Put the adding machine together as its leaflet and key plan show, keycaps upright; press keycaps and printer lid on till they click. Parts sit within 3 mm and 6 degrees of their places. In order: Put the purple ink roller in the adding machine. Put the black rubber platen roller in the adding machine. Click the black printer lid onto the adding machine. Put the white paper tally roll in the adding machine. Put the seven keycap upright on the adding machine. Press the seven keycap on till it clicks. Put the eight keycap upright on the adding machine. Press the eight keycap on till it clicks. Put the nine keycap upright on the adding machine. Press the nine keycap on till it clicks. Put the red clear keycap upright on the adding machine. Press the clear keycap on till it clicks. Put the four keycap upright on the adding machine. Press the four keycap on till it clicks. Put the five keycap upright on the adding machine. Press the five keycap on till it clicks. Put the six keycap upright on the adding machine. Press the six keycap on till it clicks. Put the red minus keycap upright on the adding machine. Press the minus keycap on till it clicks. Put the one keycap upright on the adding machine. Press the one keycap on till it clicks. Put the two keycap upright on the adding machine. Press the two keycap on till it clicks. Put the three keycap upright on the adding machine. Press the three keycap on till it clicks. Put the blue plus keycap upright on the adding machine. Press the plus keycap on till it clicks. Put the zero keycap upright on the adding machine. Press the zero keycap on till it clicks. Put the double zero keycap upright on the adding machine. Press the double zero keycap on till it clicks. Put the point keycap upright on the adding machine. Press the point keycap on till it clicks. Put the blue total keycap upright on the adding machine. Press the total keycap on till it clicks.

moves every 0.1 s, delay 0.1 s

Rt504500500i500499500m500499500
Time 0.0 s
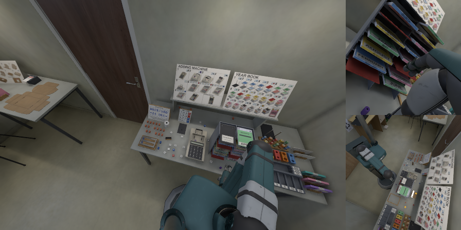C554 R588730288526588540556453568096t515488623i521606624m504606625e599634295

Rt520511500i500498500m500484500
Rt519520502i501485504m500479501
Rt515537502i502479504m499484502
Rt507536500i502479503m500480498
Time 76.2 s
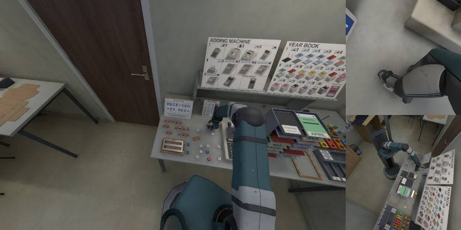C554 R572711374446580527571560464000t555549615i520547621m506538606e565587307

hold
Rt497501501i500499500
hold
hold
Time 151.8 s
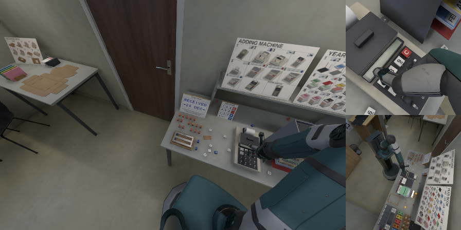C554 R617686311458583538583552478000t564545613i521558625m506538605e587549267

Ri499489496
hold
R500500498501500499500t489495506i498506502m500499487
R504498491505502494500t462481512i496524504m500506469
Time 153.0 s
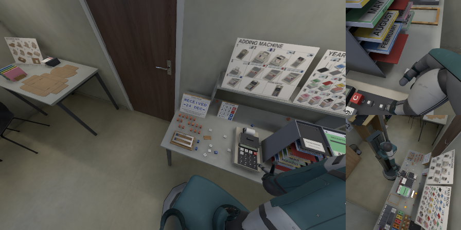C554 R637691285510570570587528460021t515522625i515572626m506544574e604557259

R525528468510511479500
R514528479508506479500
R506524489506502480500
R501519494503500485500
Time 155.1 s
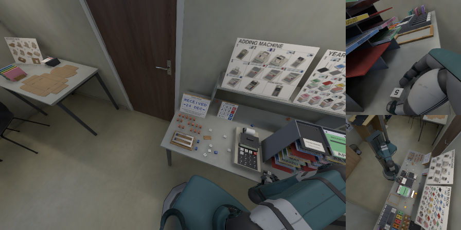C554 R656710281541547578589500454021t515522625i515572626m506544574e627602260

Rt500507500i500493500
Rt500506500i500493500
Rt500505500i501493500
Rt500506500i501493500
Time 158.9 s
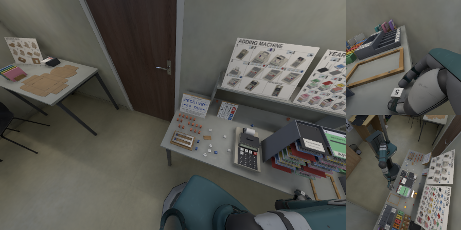C554 R692710254560547564573500432020t515523625i515570625m506545567e633600238

Rt501502500i500499500m500500502
Rm500500502
Rt500501500m500500502
Rm500500502
Rm500500502
R500494500m500500502
R500483500m500500502
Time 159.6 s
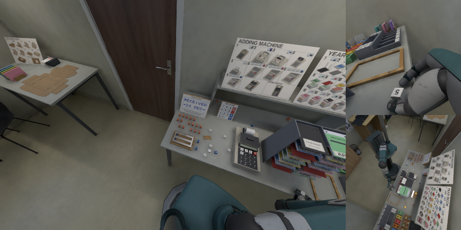C554 R692710254560547564573500432018t515524625i515570625m506544572e632599238

R500472500m500500502
R500465500
R500471500
R500485500
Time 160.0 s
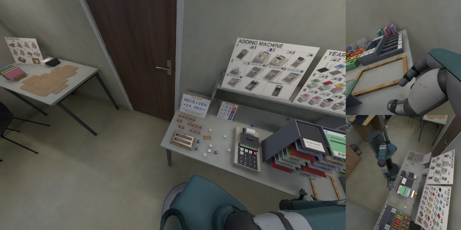C554 R692700254560547564573500432018t515524625i515570625m506544573e630590237

hold
hold
R500500501500500500500
Rt515515499i505491501m499496504
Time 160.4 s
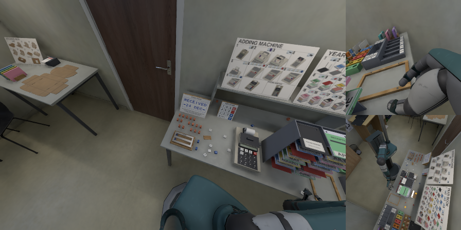C554 R692696254560547564573500432018t515524625i515570625m506544574e629587237

Rt516519498i505486499m499497505
Rt515517498i505485498m499497505
Rt511509497i501484495m500498505
Rt510503498m500498505
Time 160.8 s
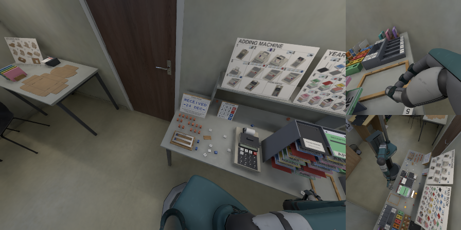C554 R692696254560547564573500432000t532542623i521554624m505540580e629587237

Rt509501498m500498505
Rt507500499i500498499m500498506
Rt507500499m500498506
Rt507500499m500499506
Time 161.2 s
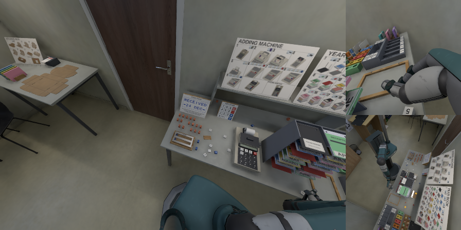C554 R692696254560547564573500432000t542543621i520547621m505537587e629587237

Rt507500498m500499506
Rt507501498m500500506
Rt507501497m500500506
Rt506501497m500500506
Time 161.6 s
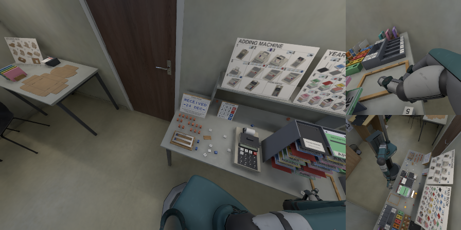C554 R692696254560547564573500432000t550543619i520547621m505537594e629587237

R500500499496499502500t506501497m500500506
R501499498490497506500t506500498m500500506
R504498496483494510500t506500498m500501506
R506497495477490514500t506500497
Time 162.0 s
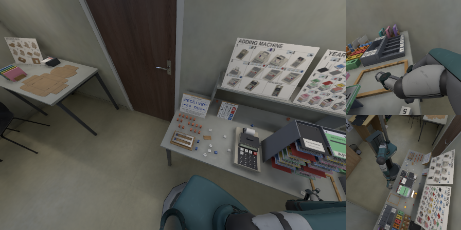C554 R692697253553559560576497436000t559544616i520547621m505537602e627582236

R507496494474486517500t505501497
R508495494473483518500t504501498m500500501
R509496495474481518500
R510496495476479519500
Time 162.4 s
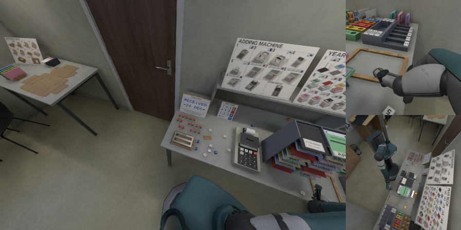C554 R694696250523588541590497456000t564545613i520547621m505538605e622571235

R511497495478478519500
R512498496480476519500
R512499497482475519500
R512500498484474519500
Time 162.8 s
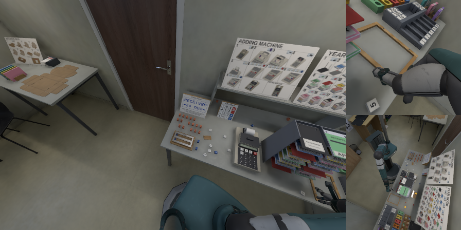C554 R698696247488598515598514487000t564545613i520548621m505537605e622571235

R513501499486472519500
R513503500487471519500
R512504501490472519500
R511505501492473518500
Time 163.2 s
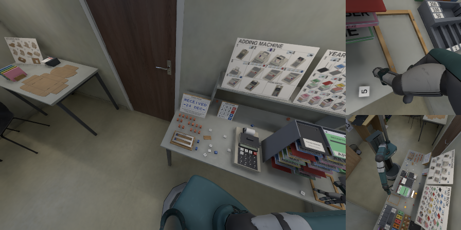C554 R701696246464593491591537517000t564545613i520548621m505537605e626579235

R510504502494476516500
R508504502496480512500
R506503501498485509500
R503502500499490506500
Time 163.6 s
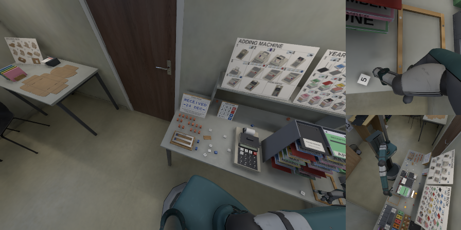C554 R705698246452583470572556540000t564545613i520548621m505537605e632597237

R502501500499495504500
hold
hold
R500500500500500500500
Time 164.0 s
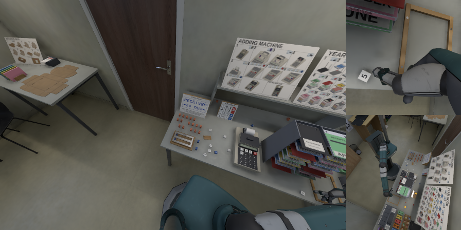C554 R706698245450580466566560544000t564545613i520548621m505537605e633605238

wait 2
R487506504500502500500
R475514508500504500500
R473521510500504500500
R480525508
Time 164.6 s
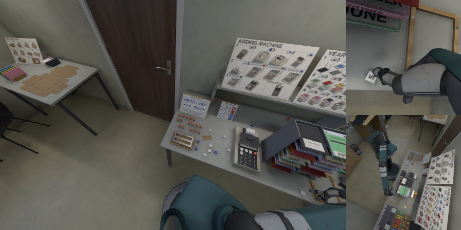C554 R701701247449580468567560543000t564545613i520548621m505537605e632600239

R490523505500501500500
R496517502
R499509500
hold
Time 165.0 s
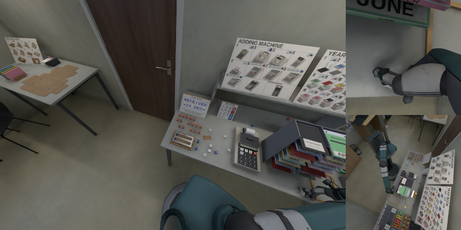C554 R695710250448580469568560541000t564545613i520548621m505537605e632600240

R501500500
hold
Rt496504500
hold
hold
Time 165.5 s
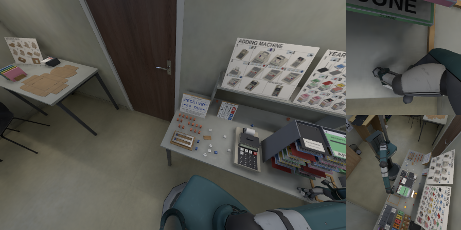C554 R695711250448580469568560541000t564545613i520548621m505537605e632601240

Rt497502500
Rt497501501
hold
Rt497500501
hold
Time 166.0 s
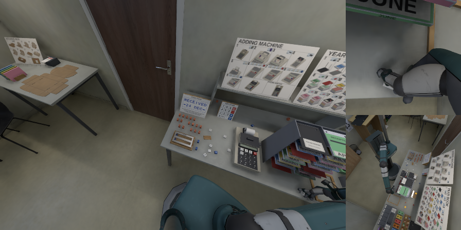C554 R695711250448580469568560541000t558549614i520548621m505537605e632601240

Rt497500501
hold
Rt497500501
Rt497499501
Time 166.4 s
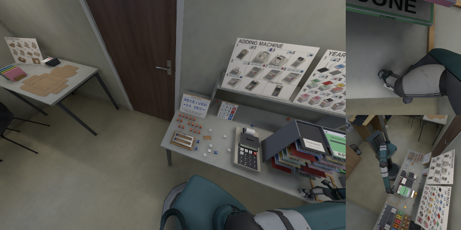C554 R695711250448580469568560541000t555549615i520547621m505537605e632601240

Ri500499500
R499499500t498500501
R494491501500502500500t498501500
R486481503500504500500t499501500
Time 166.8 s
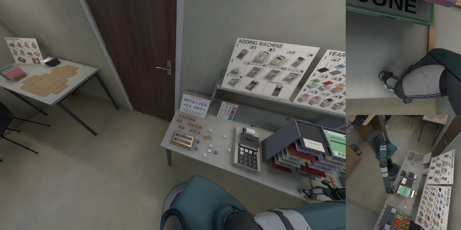C554 R695710250448580469568560541000t554548615i520547621m505537605e632599240

R470476508500507500500t499501500
R455476512500510501500t499501500i500501500
R447477514500513501500
R444477516500515501500
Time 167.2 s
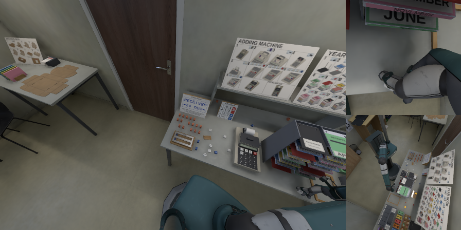C554 R684702253446580474572560535000t554549615i520547621m505537605e627585242

R444478519500518500500
R444480524500521499500
R446482529501525498500
R447484533502529498500
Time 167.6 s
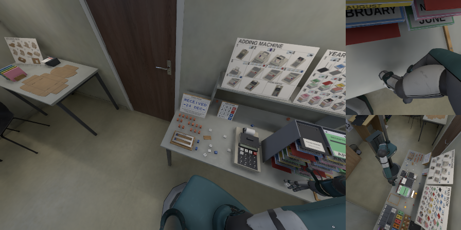C554 R661693261442581488579559516000t554549615i520548621m505537605e616565245

R449488538503530497500
R451493541505529496500
R454499545506526495500
R458505547507521496500
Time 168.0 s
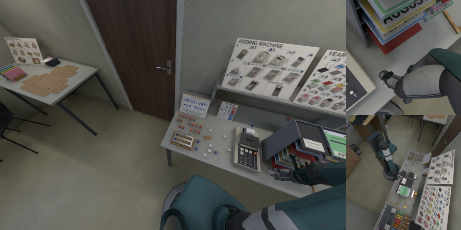C554 R638688280449584519582554482000t554549615i520548621m505537605e600552254

R463512546508516496500
R468517543508511497500
R474516537507508497500
R480514529506505498500
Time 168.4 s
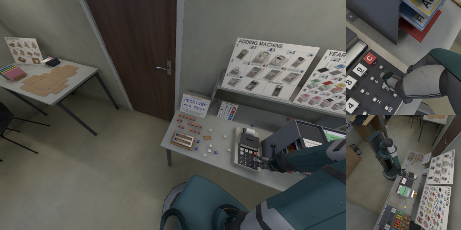C554 R624693299459583537580552470000t554549615i520548621m505537605e595554265

R488513517504503499500
R495512507
R499507502
hold
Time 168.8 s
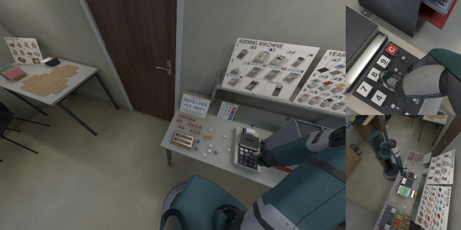C554 R620698305462582543579553470000t553549615i520548621m505537605e595557270

R499500500
hold
R500501500
R500502500499496499500
